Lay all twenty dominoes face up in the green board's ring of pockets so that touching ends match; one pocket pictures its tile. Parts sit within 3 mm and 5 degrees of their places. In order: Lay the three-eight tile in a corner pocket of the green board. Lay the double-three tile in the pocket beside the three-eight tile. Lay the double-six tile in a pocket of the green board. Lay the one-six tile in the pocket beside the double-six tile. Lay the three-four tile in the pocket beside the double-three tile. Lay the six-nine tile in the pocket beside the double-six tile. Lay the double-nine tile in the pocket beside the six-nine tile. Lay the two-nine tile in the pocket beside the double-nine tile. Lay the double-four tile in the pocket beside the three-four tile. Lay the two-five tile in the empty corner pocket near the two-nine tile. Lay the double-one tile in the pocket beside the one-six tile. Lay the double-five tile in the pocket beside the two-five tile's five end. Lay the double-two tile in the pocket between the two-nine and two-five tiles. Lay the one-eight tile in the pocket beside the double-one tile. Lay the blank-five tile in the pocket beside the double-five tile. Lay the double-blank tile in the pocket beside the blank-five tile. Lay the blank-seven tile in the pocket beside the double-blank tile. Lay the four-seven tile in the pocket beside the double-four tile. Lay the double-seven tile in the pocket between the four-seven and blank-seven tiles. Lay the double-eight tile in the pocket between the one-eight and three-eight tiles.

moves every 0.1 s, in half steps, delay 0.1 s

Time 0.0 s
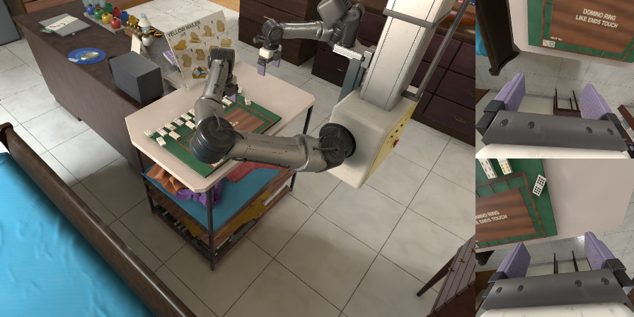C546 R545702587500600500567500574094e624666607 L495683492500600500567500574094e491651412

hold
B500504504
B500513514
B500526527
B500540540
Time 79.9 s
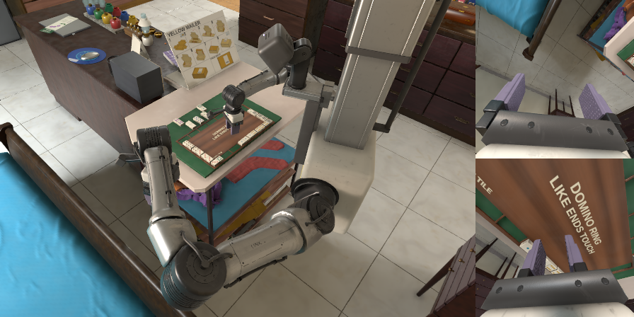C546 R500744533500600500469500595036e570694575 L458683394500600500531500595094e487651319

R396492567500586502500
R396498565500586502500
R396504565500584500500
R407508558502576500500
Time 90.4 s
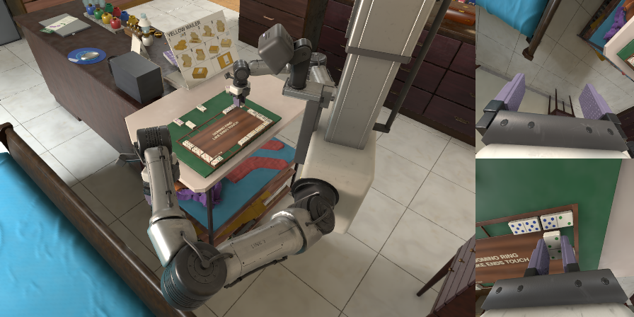C546 R516745580499600500566500575023e598690578 L459683394500600500532500595094e487651319

R525518509
R509510504
hold
hold
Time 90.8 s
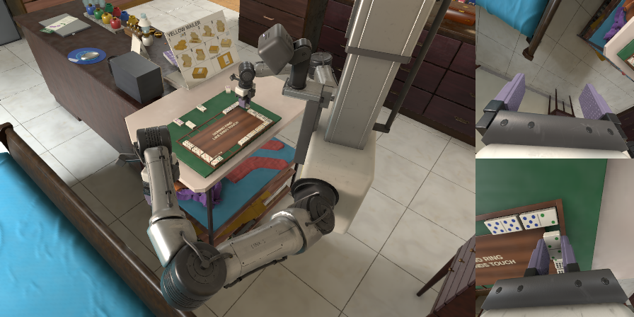C546 R520747581500600500566500575023e601690578 L458683394500600500531500595094e487651319

hold
R498512500
R498522500
R500524500
R500518500
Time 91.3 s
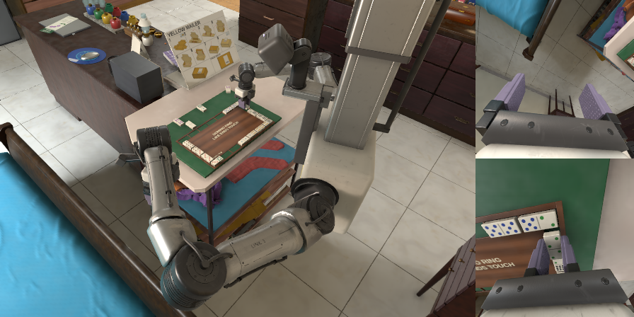C546 R520750581500600500566500575023e600690578 L458683394500600500532500595094e487651319

R500510500
hold
hold
R500502500500500500513
hold
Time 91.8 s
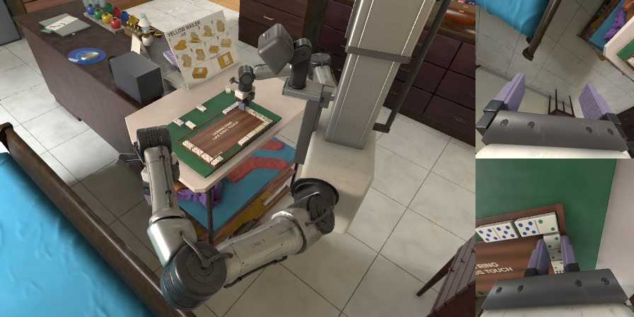C546 R520752581500600500566500575023e600691578 L458683394500600500532500595094e487651319

hold
hold
hold
hold
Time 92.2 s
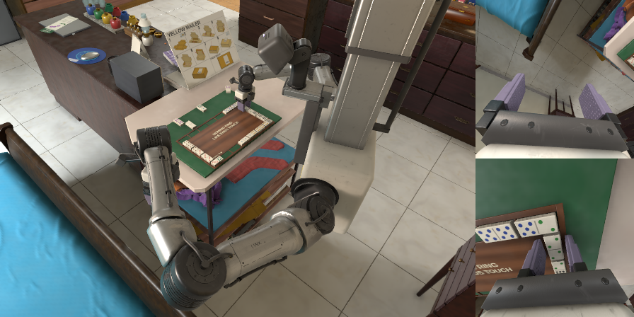C546 R520752581500600500566500575036e600691578 L458683394500600500532500595094e487651319

R500492500
R500478500
R490470500
R475468499
R446474496500502500500
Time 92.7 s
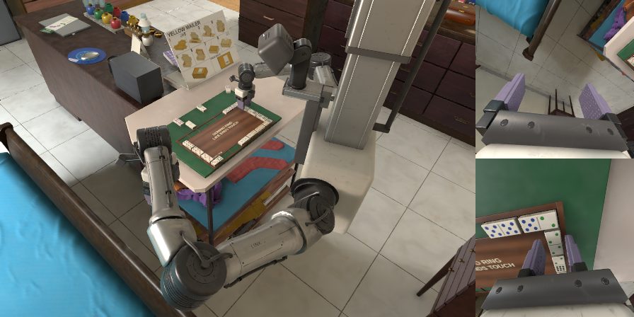C546 R519749581500600500566500575036e600690578 L459683394500600500532500595094e487651319

R416478492
R391482492500502500500e392512494
R377486493e382508486
R373492492500502500500e371510476
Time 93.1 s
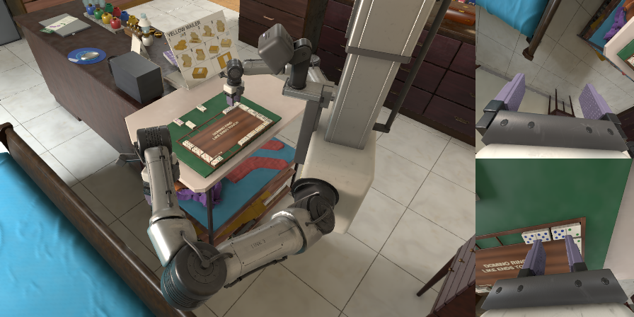C546 R500743580500600500567500574036e578693577 L458683394500600500531500595094e487651319

R373498490502502500500e371510466
R385504491e386508460
R406512493500502502500e403508461
R436516496
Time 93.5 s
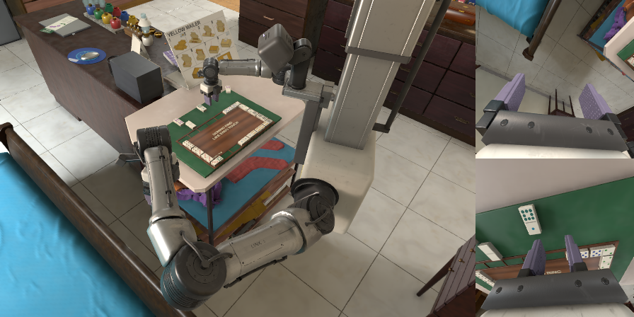C546 R477743578500600500568500574036e558694571 L458683394500600500531500595094e487651319

R463518498
R484514502
R494506501
R498502500
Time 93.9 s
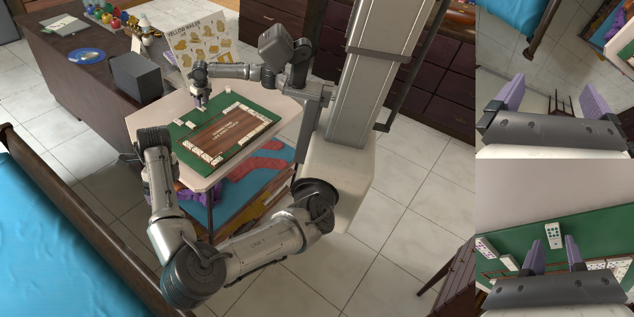C546 R467746578500600500568500573036e548696566 L458683394500600500532500595094e487651319

hold
hold
R500514500
R500528502500502500500
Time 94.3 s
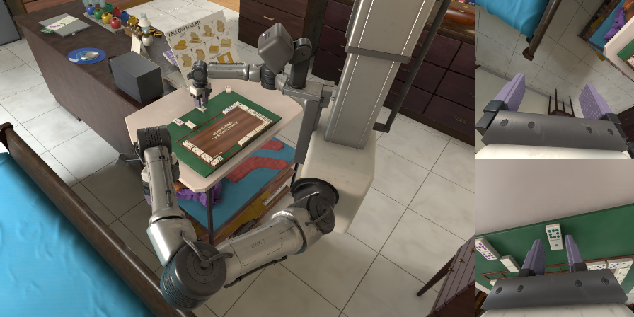C546 R467747578499600500568501573036e548696566 L458683394500600500532500595094e487651319

R502530500
R502524500500500500482
R500512500
hold
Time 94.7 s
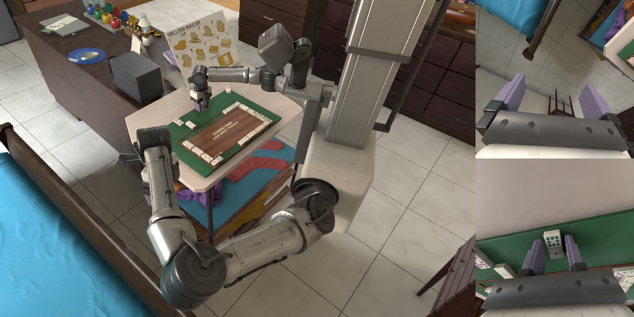C546 R467752578500600500569500573033e548699565 L458683394500600500531500595094e487651319

hold
hold
hold
R500498502
R500484502
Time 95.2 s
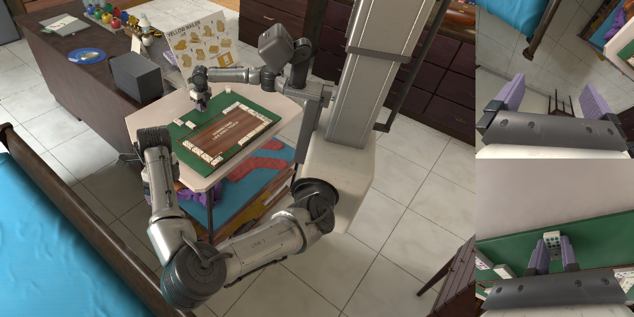C546 R467752578500600500569500573023e548698565 L458683394500600500532500595094e487651319

R502470498
R509468486500490500500
R520474469500478500500
R536480441500462498500
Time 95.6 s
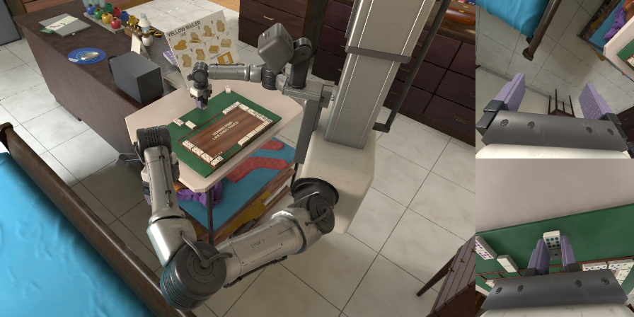C546 R469746575499600500563500578023e551696567 L458683394500600500532500595094e487651319

R551484419500446498500e547490524
R560490402500434500500e553488525
R566492393500428500500
R569494388500426498500
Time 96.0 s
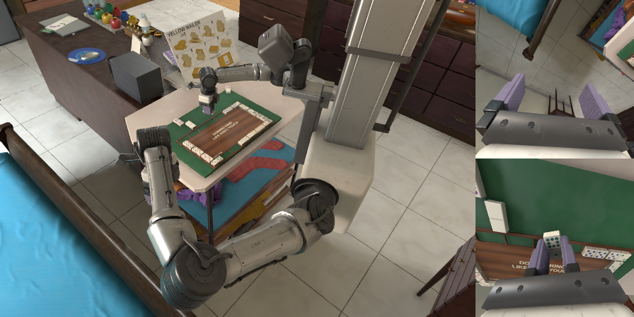C546 R479743558499600501529499596023e558695571 L458683394500600500531500595094e487651319

R569496388498424498500
R569500388498424498500
R567504388500424498500
R567510388500424498500
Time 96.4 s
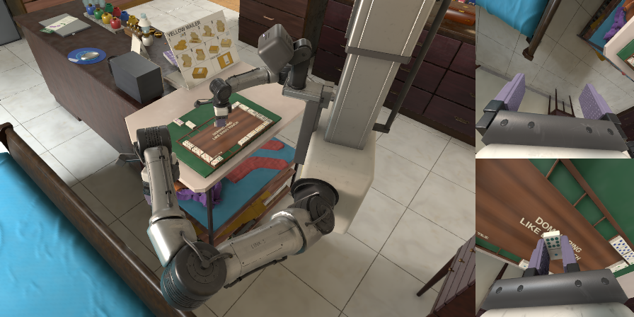C546 R493743535499600501475499597023e565695574 L458683394500600500532500595094e487651319

R564512393498428498500e488508494
R555514409498440498500e484506493
R543516429500452498500
R526516453500468500500
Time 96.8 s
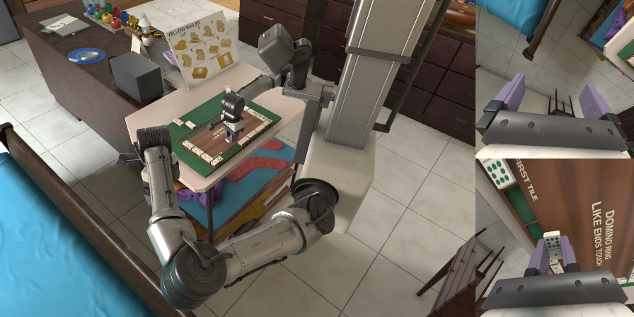C546 R507746513500600500430500572023e563697572 L458683394500600500532500595094e487651319

R515514474500484500500
R506508490498494500500
R502502498
R500498500500500500500
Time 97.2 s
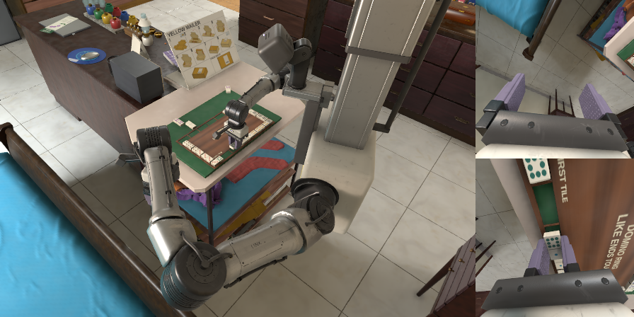C546 R509748509500600500425500566023e562698572 L458683394500600500532500595094e487651319

hold
R498502500
R498512500
R498520500
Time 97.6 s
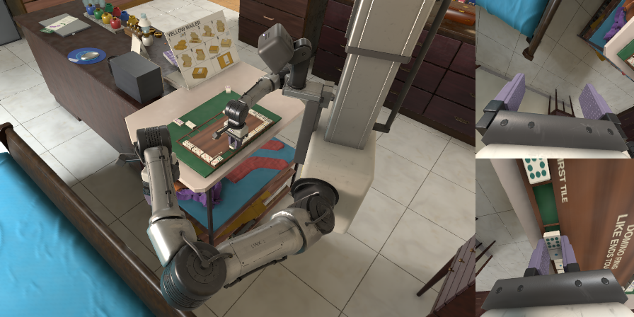C546 R509749509500600500425500566023e562699572 L458683394500600500532500595094e487651319

R500522500
R500518500
R500510500
hold
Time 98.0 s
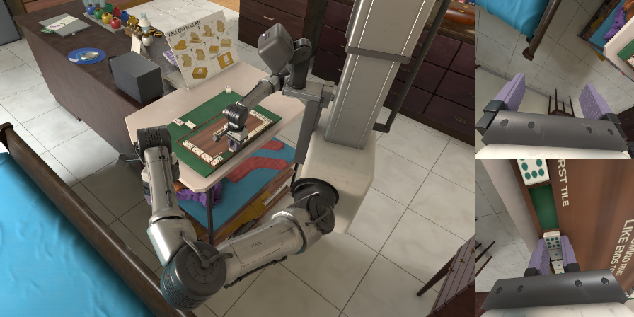C546 R509752509500600500425500566023e562700571 L458683394500600500532500595094e487651319

hold
R500502500500500500513
hold
hold
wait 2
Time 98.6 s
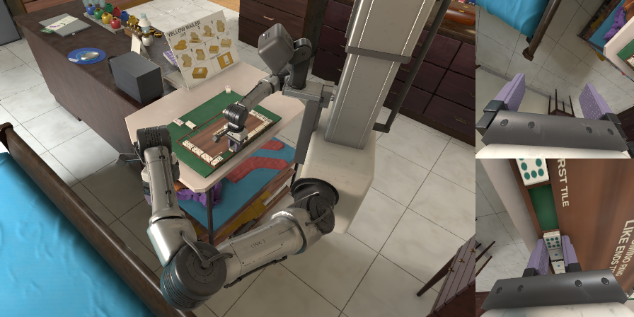C546 R509752509500600500425500566030e561700571 L458683394500600500532500595094e487651319

hold
R500492500
R500478500
R492470500500496500500
